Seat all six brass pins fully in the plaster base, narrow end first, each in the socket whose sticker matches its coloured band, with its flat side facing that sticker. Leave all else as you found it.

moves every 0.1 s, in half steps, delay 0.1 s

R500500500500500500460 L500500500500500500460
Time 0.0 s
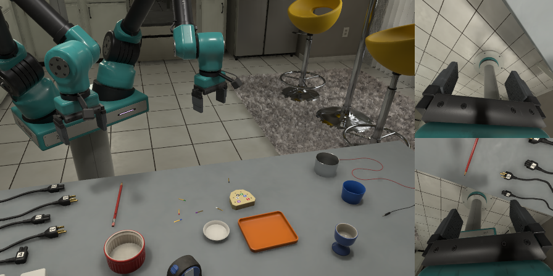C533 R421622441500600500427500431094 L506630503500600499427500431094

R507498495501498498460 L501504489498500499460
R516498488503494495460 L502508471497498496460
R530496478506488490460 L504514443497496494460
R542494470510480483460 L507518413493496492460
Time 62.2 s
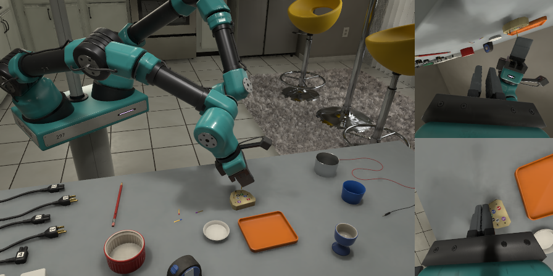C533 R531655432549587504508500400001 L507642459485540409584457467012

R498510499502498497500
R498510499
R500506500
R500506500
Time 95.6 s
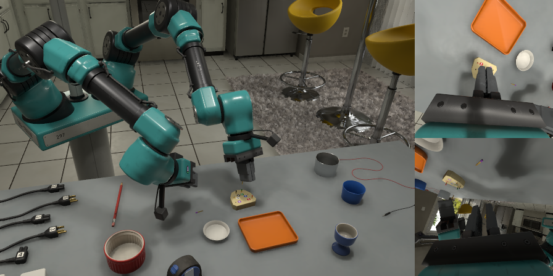C533 R493647425552569551415544528012 L532648427522588457423489438001

R510496494476490473500 L519524495508480482500
R507496495485494482500 L513526498505490491500
R502498497493496492500 L507516499
L503506499499500497500
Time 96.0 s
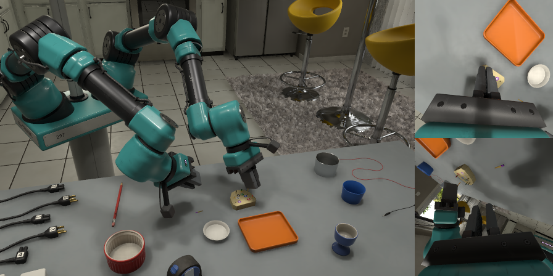C533 R495646423561566544422562514012 L535653426535587466430500428001

hold
R502500501
hold
hold
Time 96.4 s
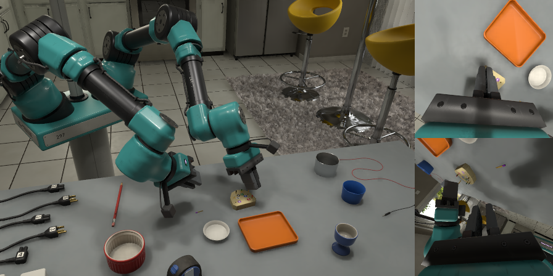C533 R495646423561566544423562513012 L535653426536586465430500428001

hold
L499504502499502502500
L497508501
L500508500
L500506500
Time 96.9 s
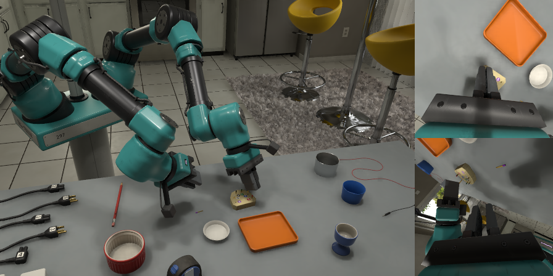C533 R495646423561566544423562513012 L535654426535587464430499429001

L500506500
L500506500
L500506500
L500506500
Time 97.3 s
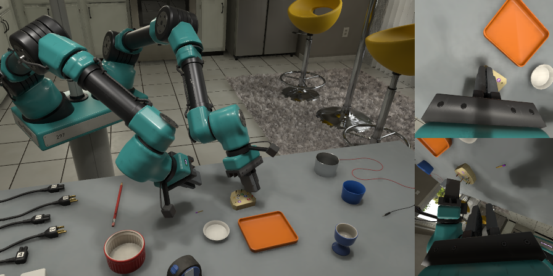C533 R495646423561566544423562513012 L535656426535586464430500429001

hold
L500502500
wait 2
L500502500
L500506500
